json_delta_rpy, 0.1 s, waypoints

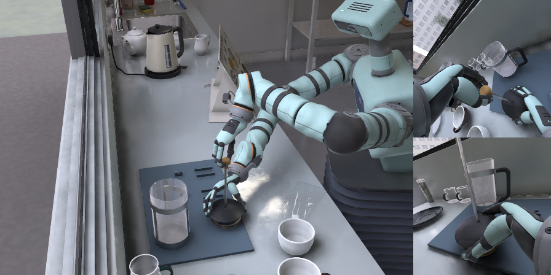R 537 345 40, -19 81 -55, 96 27 8, 81, tips 13 -13 101, 18 89 104, 4 90 105. L 538 343 214, 0 0 -100, -51 -86 0, 21, tips 13 -23 104, 20 -55 105, 5 -56 105. Base. Camera 461 1330 889, 11 -85 -52, -99 -11 -2

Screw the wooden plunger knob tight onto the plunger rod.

{"right": {"position": {"x": -0.4, "y": 0.3, "z": -0.2}, "rotation": {"roll": -0.1, "pitch": 0.1, "yaw": 0.0}, "grip": 0.93, "thumb": {"thumb_x": -2.3, "thumb_y": 3.0, "thumb_z": 0.7}, "index": {"index_x": -2.3, "index_y": -4.7, "index_z": 1.1}, "middle": {"middle_x": 1.0, "middle_y": -5.3, "middle_z": 0.8}}, "left": {"position": {"x": 0.0, "y": 0.6, "z": -0.1}, "rotation": {"roll": -0.1, "pitch": 0.0, "yaw": -25.5}, "grip": 0.07, "thumb": {"thumb_x": 0.7, "thumb_y": -7.1, "thumb_z": -1.6}, "index": {"index_x": -0.1, "index_y": 2.3, "index_z": -0.4}, "middle": {"middle_x": 0.0, "middle_y": 5.2, "middle_z": -1.2}}, "base": {"forward": 0.2, "left": -0.1, "turn_left": 0.0}}
